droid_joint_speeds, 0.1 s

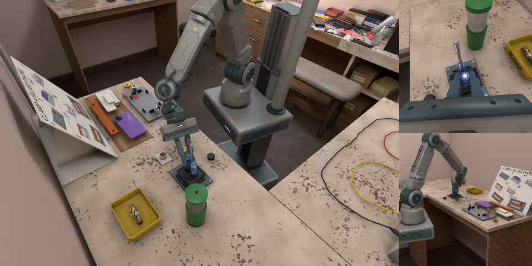R joints -26 21 -1 117 -111 -44 -118, 456 339 936, 0 71 -71, 100 0 0, 16. Torso joints 434. Camera 645 785 1532, -32 -63 -70, -90 43 3

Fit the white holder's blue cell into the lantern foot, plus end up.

[0.01, 0.05, 0.01, 0.01, 0.05, 0.03, -0.07, 1.00, 0.000]
